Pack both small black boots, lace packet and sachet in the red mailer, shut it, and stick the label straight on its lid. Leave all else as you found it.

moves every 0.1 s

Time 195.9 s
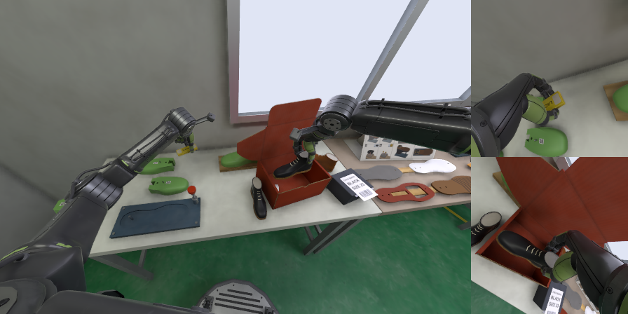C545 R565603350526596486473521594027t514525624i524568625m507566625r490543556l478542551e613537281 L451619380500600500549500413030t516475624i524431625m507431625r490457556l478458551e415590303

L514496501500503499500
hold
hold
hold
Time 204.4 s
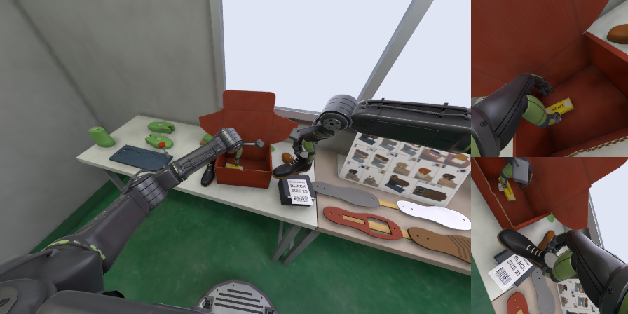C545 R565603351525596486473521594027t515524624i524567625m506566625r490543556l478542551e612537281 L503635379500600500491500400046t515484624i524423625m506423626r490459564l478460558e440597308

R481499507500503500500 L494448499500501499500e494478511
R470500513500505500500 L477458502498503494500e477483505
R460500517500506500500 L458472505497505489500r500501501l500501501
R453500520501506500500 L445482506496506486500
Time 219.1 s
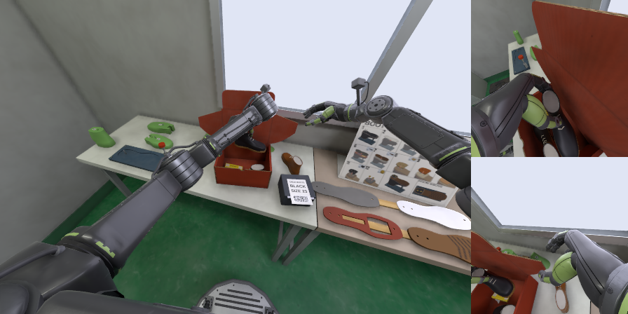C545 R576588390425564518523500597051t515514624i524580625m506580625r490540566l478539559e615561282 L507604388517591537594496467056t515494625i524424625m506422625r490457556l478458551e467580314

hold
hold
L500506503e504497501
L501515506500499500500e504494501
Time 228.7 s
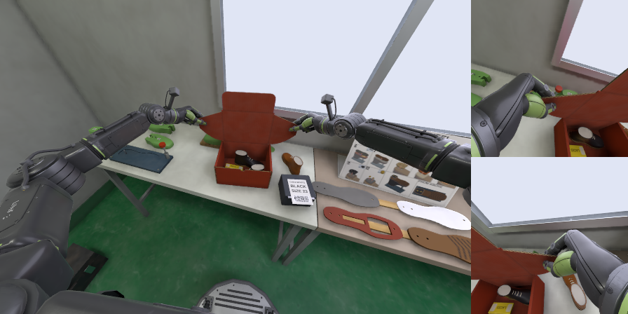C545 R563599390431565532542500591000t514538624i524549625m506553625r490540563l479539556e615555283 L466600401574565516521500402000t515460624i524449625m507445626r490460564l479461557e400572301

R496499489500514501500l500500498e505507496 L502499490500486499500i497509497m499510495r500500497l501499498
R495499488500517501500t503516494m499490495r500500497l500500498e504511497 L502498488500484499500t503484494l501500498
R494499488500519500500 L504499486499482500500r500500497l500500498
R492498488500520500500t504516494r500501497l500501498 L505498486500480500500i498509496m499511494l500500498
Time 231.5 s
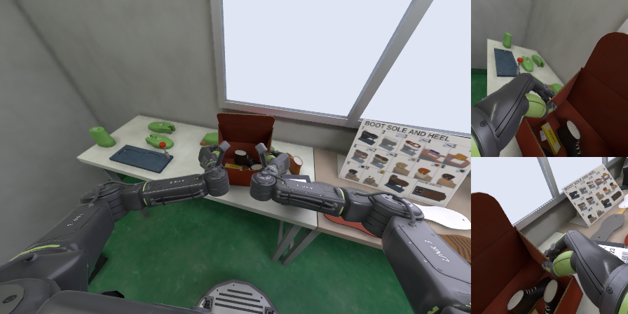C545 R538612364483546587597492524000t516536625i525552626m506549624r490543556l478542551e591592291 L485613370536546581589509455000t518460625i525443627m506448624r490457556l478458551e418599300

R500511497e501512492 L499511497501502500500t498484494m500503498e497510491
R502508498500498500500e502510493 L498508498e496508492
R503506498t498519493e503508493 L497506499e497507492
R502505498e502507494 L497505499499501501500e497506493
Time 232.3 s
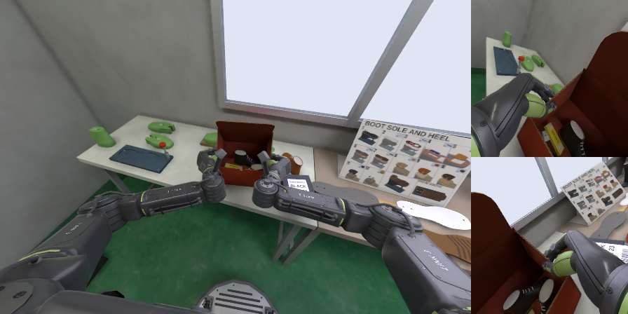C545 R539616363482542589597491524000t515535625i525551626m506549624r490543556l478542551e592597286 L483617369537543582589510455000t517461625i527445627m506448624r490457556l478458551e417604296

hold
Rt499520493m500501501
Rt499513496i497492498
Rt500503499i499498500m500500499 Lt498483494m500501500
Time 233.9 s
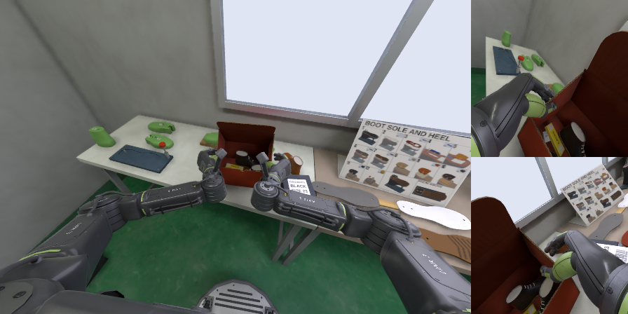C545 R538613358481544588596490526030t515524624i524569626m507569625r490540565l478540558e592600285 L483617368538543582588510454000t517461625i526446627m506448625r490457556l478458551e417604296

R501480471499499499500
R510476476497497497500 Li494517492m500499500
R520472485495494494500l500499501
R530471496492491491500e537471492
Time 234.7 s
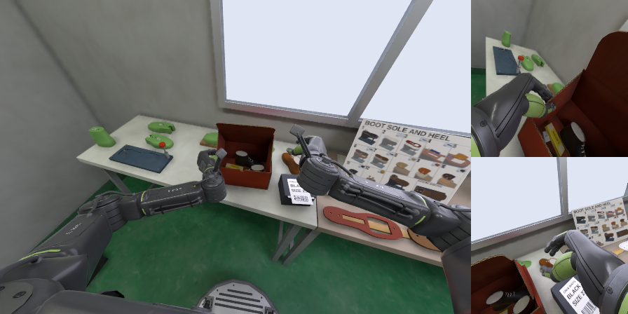C545 R555591353474566571583478551030t515524624i524569626m507569625r490540566l478539560e614583278 L483618369538543582588510454000t515461625i520446626m506448625r490457556l478458551e416604296

R506462514490488489500e506468506
R498460516490488489500e500467512
R493459517490489489500
R490461518490489489500
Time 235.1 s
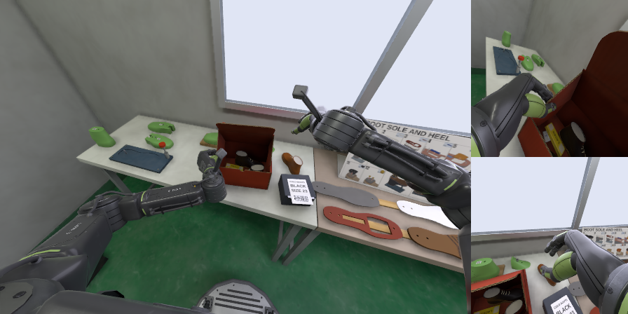C545 R554575360475580555569474568030t515524624i524569626m507569625r490540566l478539560e614568282 L483618369538543582588510454000t515461625i520446626m506448625r490457556l478458551e416604296

R485463517490488489500
R476470514490488489500
R466478512491488489500
R455487509491489489500e462477526 Lt499483493i500516493
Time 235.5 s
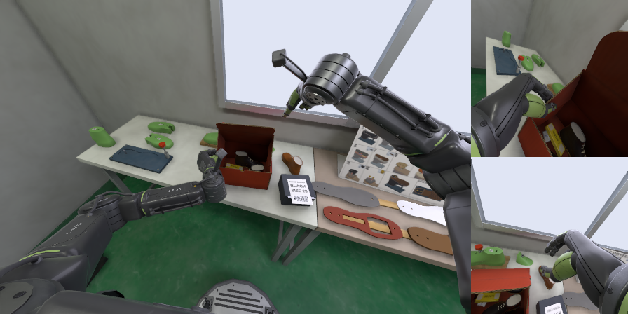C545 R543564366481591538551476583030t515524624i524569626m507569625r490540566l478539560e604557292 L483618368537543582588510454000t515461625i521446626m506448625r490457556l478458551e416604296

R448494507491490489500e457479525
R446499506492490490500e452482523 Li498514494
R449501504492490491500e454486518 Lm499505497
R460499502494492493500
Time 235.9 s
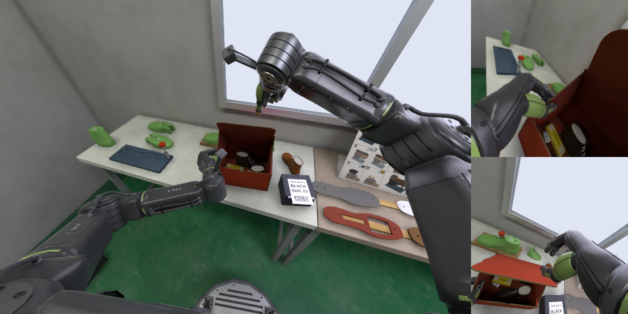C545 R521564368490597523534481592030t515524624i524569626m507569625r490540566l478539560e584548301 L483618368538544582588509454000t516461625i524447626m506449624r490457556l478458551e417604295

R473499501496495496500
R488500500
R498499500
Lt497483494i497515494
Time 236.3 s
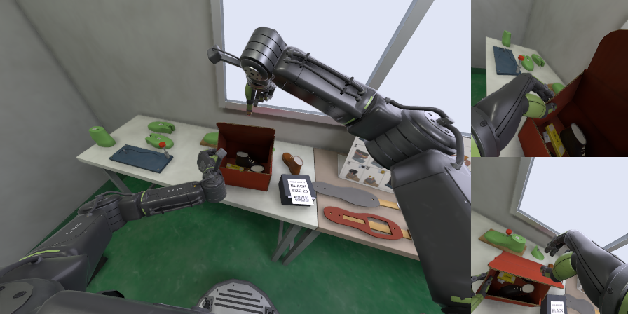C545 R516564368492598520531483593030t515524624i524569626m507569625r490540566l478539560e577546303 L483618368538544582588510454000t516461625i523447626m505449624r490457556l478458551e417604296

hold
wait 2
Lt496482493i495514494m500502499
R502499499
hold
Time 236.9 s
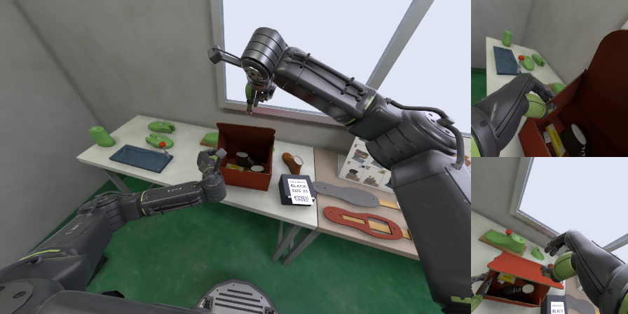C545 R516564369492597521531483593030t515524624i524569626m507569625r490540566l478539560e577547303 L483618368538544582588510454000t516462625i524447626m505450623r490457556l478458551e417604296

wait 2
Rt500498501i500503501m500501501
Rt500489502i500513502m500508502r500499506l501500502
Rt500476501i499526501m499521502r499503529l502498517
Rt500470498i498527498m498525501r495535553l498515542
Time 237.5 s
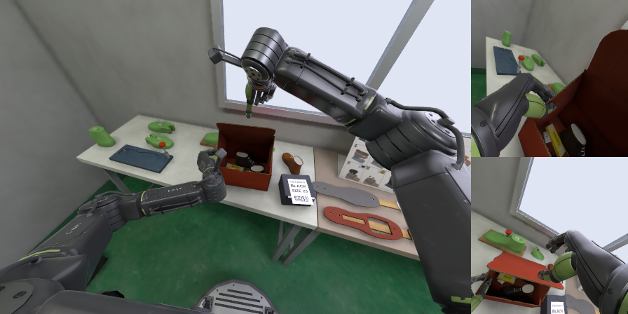C545 R516564369492597521531483593064t515507626i523589628m506584627r490539586l480536571e577547303 L483618368538544582588510454000t516462625i524447626m505450624r490457556l478458551e417604296

Rt500475497i497522497m498526499r496558547l493549544
Ri498512497m498518498r498557523l492562523 Lt496482493m500501499
Rr502530504l495543502
Rr501516498l499522493
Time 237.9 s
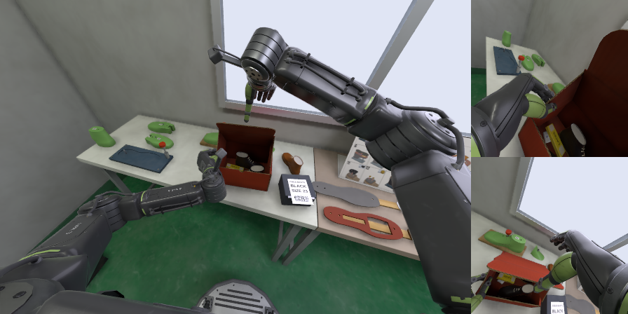C545 R516564369492597521531483593096t515488623i521606624m504606626r487600623l472597606e577547303 L483618368538544582588510454000t516462625i524447626m505449623r490457556l478458551e417604296

Rl500509496
Rl500506497
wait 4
Lt495482493m501501500
hold
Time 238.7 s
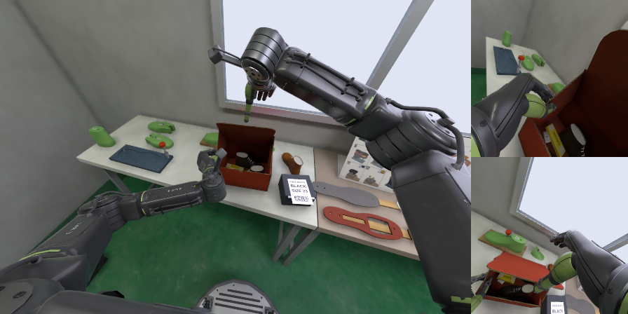C545 R516564369492597521531483593096t515488623i521606624m504606625r487607622l472605602e577547303 L483618368538544582588510454000t515462625i524447626m506449624r490457556l478458551e417604296

hold
hold
hold
hold
hold
Lm499500500
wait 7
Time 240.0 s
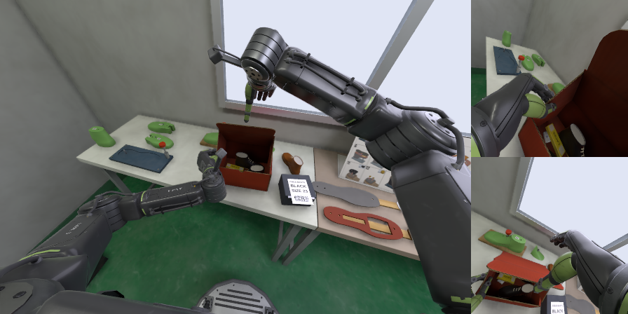C545 R516564369492597521531483593096t515488623i521606624m504606625r487607622l472605602e577547303 L483618368538544582588510454000t515462625i524447626m506449624r490457556l478458551e417604296

hold
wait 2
R499499499t500502501i500499501m500499500r500499500l500499501
R492501502500497498500t500515501i500485501m500488500r500488500l501491505 Lt497475489i495519491m500504498
R484502506499495496500t500511501 Lt498472487i495520490m500505498
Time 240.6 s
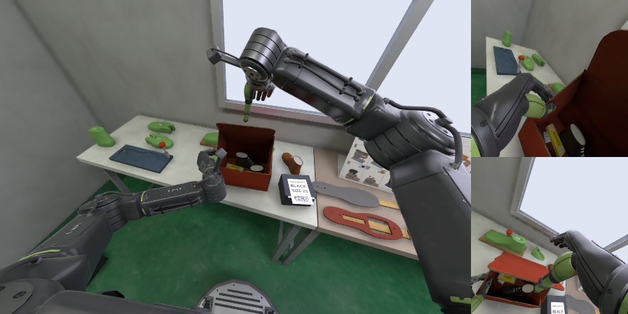C545 R515564369492598521531483594096t515489623i521605624m504605625r487606622l472604603e576547304 L483618368538544582588510454000t515462625i524447626m506449624r490457556l478458551e417604296

R479503509499494495500t500512501i500489500m500489500r500489500l501491504
R477504509499493494500t500500501i500503500m500501500r500496500l500497502 Lt498471487i494520490
R477505509499493494500t500508500i500498501m500499500r500496500l500498501
R477505509499493495500t500500498i500498500m500496500e477496501
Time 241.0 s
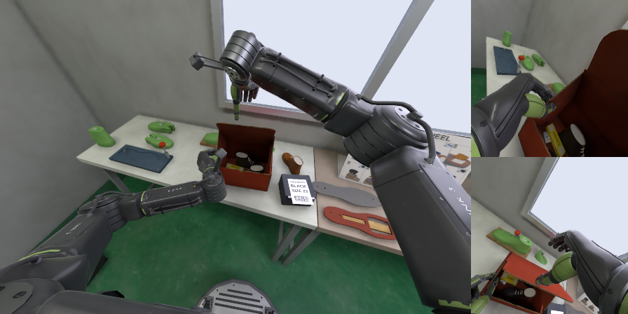C545 R506566373498598518520483596078t515501626i521593626m504595626r487593622l473593608e566545305 L483618368537544582588509454000t515462625i524448626m506450624r490457556l478458551e417604295

R480508508500493496500t500498499m500495500e480495501
R485511506500495496500t500498499e484495500
R492514502500497498500t500507500i500496500m500498500e492496500
R498514500t500501500i500501500m500499500e501495499
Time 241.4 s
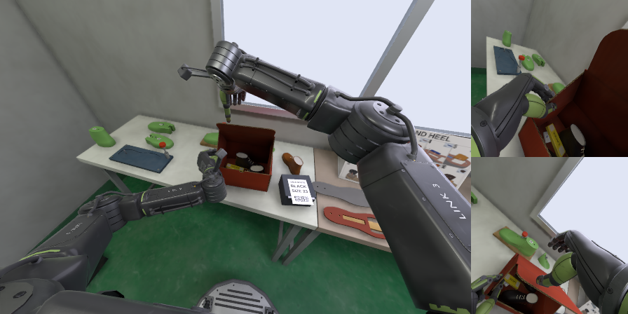C545 R498571377504598517510483598073t515503625i521590626m504591626r487591622l473592608e559543305 L483618368537544582589509454000t516462625i525448626m506450624r490457556l478458551e417604295

R501514496t500506500i500497500m500498500
R500510493t500497500i500502500m500501500
R500510492
R499511491t500494499 Li493520490m500503499
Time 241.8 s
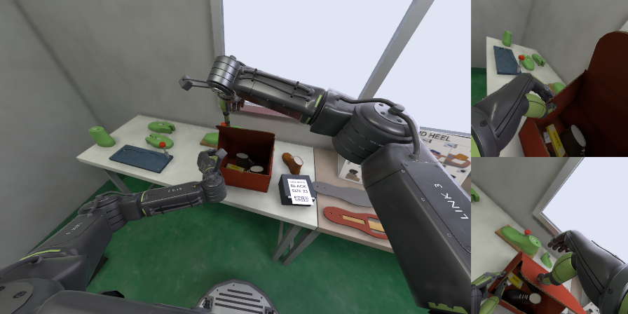C545 R498577375503598518510482598068t515507625i521589626m504590626r487591622l473592608e561544305 L483618368538544582588509454000t515462625i525448626m506450624r490457556l478458551e417604295

R499514489t500494499
R499517488
R499520489t500494500
R500521491
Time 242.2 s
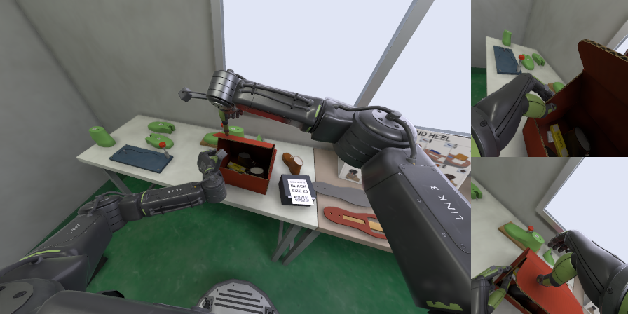C545 R497583371503598517510482598071t515504624i521590626m504591626r487591622l473592608e563547305 L483619368538544581588509454000t514462625i525449625m506450624r490457556l478458551e417604295

R501516494
Rt499496499
hold
hold
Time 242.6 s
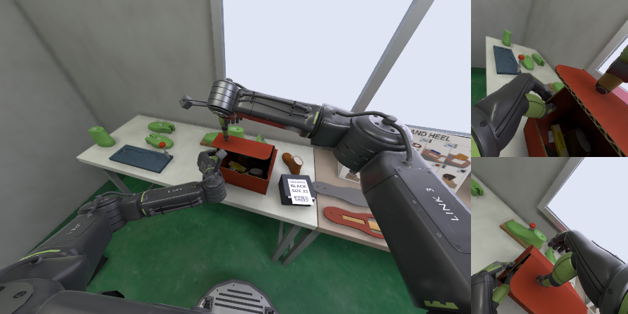C545 R497586370503599517510483598072t516503624i521590626m504591626r487591622l473592608e563549305 L483618368538544582588509454000t514462625i525449625m506450624r490457556l478458551e417604295

R501509498500503499500 Lt500470486
R501515498500505499500
R501521499500505500500e494507501
R502523502500505500500t499498500e494510501
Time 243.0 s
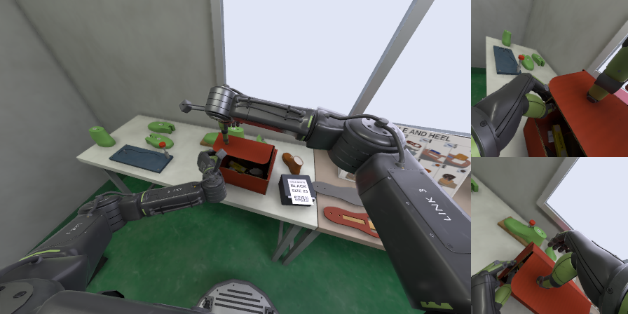C545 R497591370504599516515484597074t514501624i521590626m504591626r487591622l473592608e562550306 L483618368538544582588509454000t514462625i525449625m506450624r490457556l478458551e417604295

R503524505498503501500e495512501
R504523507497501501500e496514501
R505520509496500501500t501501501e495514501 Lt501470486
R504515510496500501500t501502501e495510500
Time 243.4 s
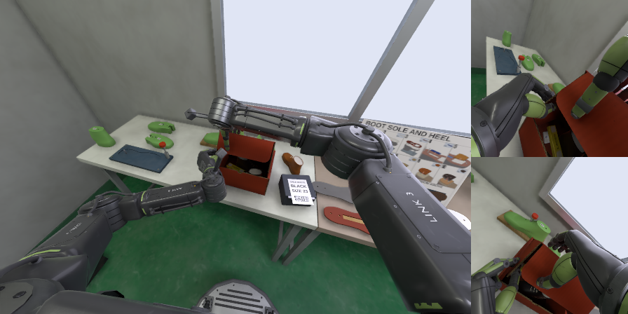C545 R498601373503599511518489598076t514499624i521590626m504591626r487591622l473592608e560556306 L483618368537544582589509454000t515462625i525449626m506450624r490457556l478458551e417604295

R504509506498500501500 Li493520489
Rt501505501
Rt501505501
Rt501506501
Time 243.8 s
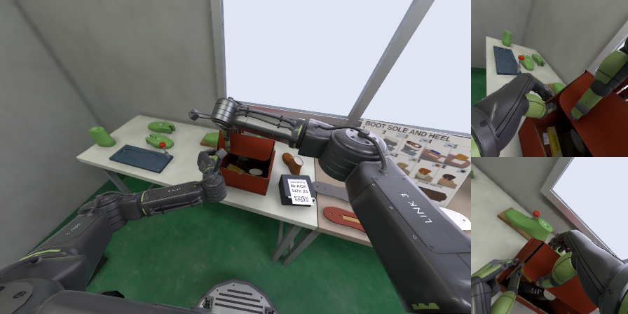C545 R498603374502600508518492598076t515500624i521590626m504591626r487591622l473592608e559557306 L483618368538544582588509454000t515461625i525448626m506450624r490457556l478458551e417604295

Rt501506500
Rt501506500
Rt501506500
hold
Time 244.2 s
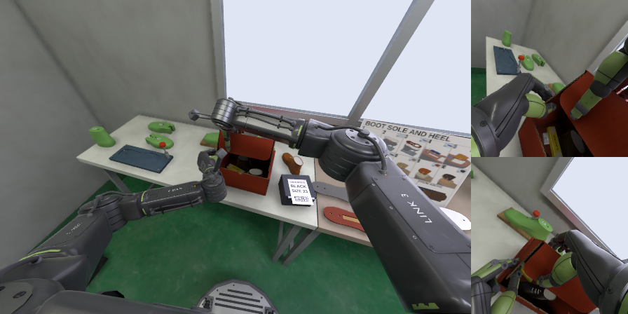C545 R498603374502600508518491598073t515502624i521590626m504591626r487591622l473592608e559557306 L483618368538544582588509454000t515461625i525448626m506449624r490457556l478458551e417604295

hold
R501500500499501500500t501505500 Lt500476490i494518492m500503499
R501501501498501501500 Lt500491497i498507497m500501499
R501502502497501502500 Lt500501500i500499500m500499500
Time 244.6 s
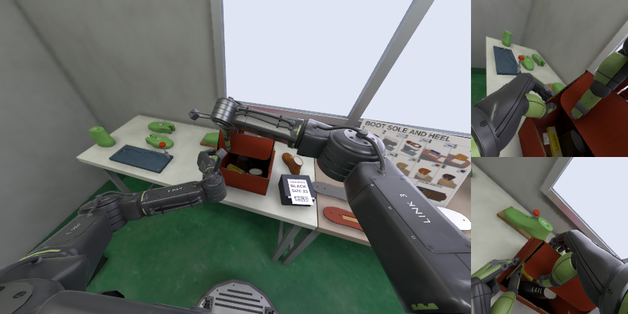C545 R498604375502600506519493598072t515503624i521590626m504591626r487591622l473592608e559557306 L483618368538544582588509454000t516462625i526448626m507449625r490457556l478458551e417604295

R502503503496501502500 Lt499503500i500497500m500497500
R502504503495501501500t502505501 Lt499505500i500495500m500495500
R502504503495502501500 L500498497t499515499i500485499m500484500r500501502l500501501
R502503502496502501500 L499494491t500512500i498483499m500485501r500502506l501502505e498505495
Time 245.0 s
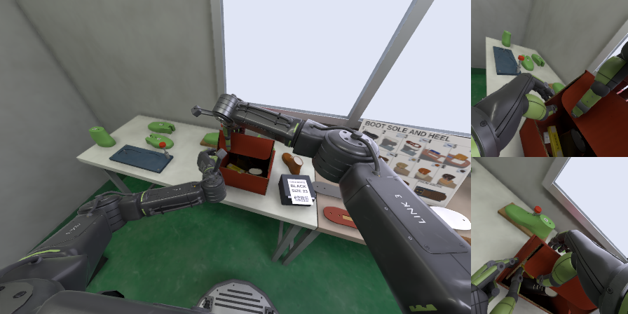C545 R499605376500600499521501598072t515504624i521591625m504591625r487591622l473592608e556558306 L483618368538544582588510454013t515468625i525440626m507442625r490457556l478459551e417604295

R502503501497501501500t501504500 L498490483i498490500r500501504l500501504e497511489
Rm500499500 L494485476t500502500r500503504l500501503e494514484
Rt501504500 L487482474i500501500r500502504l500500502e489513479
Ri501498500 L474482484500502500500e474503477
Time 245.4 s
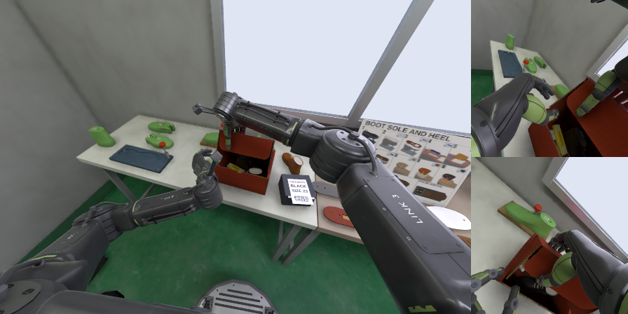C545 R499605377499600497522503598073t515504624i521592625m504591625r487591622l473592608e555558306 L481613360538544581588510454031t515476625i524430626m507431625r490460562l478460555e414609289

Ri501497500 L461486498501505500500l501500502e457485478
L453490509501506500500r500500502e448471478
R500501499500500500500i500497500 L450492517500507500500l500500502e449462477
R500503497503500499500i500497500 L450493520500507500500r500499501l500500502e454458476
